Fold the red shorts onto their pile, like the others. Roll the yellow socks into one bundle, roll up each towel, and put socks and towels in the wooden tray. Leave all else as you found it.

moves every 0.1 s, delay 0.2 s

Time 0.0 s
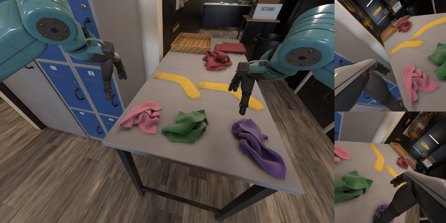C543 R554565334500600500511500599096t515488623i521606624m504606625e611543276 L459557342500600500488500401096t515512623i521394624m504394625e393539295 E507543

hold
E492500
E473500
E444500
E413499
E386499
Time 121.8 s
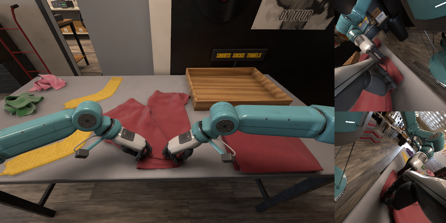C543 R509610307499600500400499500006t513538624i522551626m504568624e602551291 L473611310500600500400500500000t511447618i520458622m505437623e387566278 E500543

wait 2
R502499500 L499497501
R502493501 L499491501
R502486502 L499483502
R501480503t507530486i496476488 L500477502
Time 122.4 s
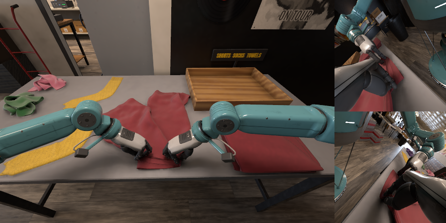C543 R509610307500600500400500500005t512539623i522551626m504566624e602551291 L473610310500600500400500500000t511447618i520458622m505438622e387565278 E500543

R501477504m500495498 L500474503
R500477505499501500500 L500476504499499499500t504512506i501494503m499497503
R500485503i496477488m500494498 L500485503t504510506i501495502m499500502
R500495501499501501500 Lt505508506m500501502
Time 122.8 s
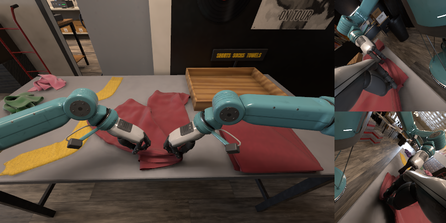C543 R510601309500600500400500500000t509542622i522549625m505565624e602548291 L472601312500600500400500500000t511447618i520458622m505438623e387562279 E500543

R500500500t512526488m500493498 Lt505505503i500494502m500504501
R500501500500500500500 L501500500m500504500
Li501495502m500505500
R500500500 Lt504506502m500506500
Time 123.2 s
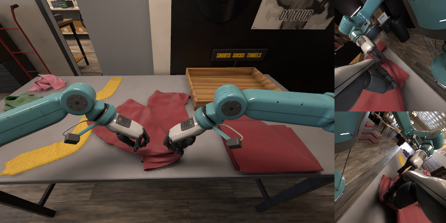C543 R510599309499600499400499501000t504548620i521543623m504565624e602546291 L472598312500600499400500499000t510451622i521453624m504439626e387561280 E500543

Ri498486492 L500500500
L498498501500499500500t503512501i502490501m500502499
R500501500 L493494503500497500500t503517501i502485502m500495499
L486489506500495500500t503520501i501483502m500491500
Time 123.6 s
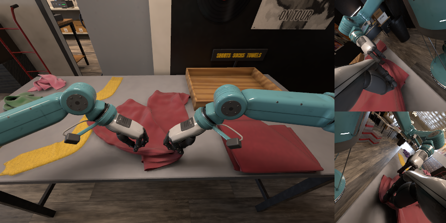C543 R510599309500600499400500501000t504548620i520540622m504566624e602546291 L472598312500600499400500499000t511453623i521453624m504443626e387561280 E500543

R501502499 L477484510500492500500t501520501i500482501m500486500
R501503499 L471481514500489500500t501519501i499481500m500486500
R501504499 L469482517500488500500t501516500i499482499m500485499
R501504499 L468485518501487501500i499489499m500488500
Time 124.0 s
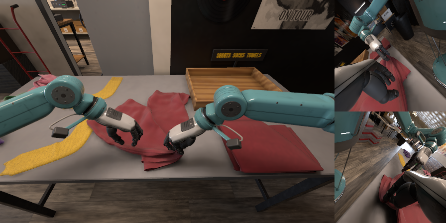C543 R510599309500600499400500501000t504548620i520540622m504566624e602547291 L463591316501600499401500487035t514479624i523428626m504430625e382557275 E500543

R501504500 L468490520501486501500
R501504499 L467494521500485500500i499499500
R502504499 L467499522500485500500
R502504499 L469504523500485500500
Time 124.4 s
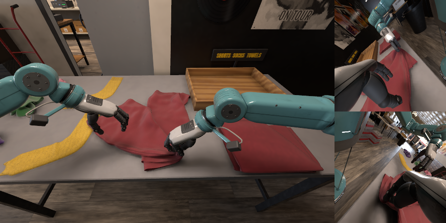C543 R510601309500600499400500501000t504548620i520540622m504566624e603547291 L451587324500600500405500469056t515489624i522418625m504418625e378554271 E500543

R502504500 L470507525500485500500
R501505500 L471510526500485501500
R501505499 L473513525500486501500
R501504499 L476515523500487500500e499500499
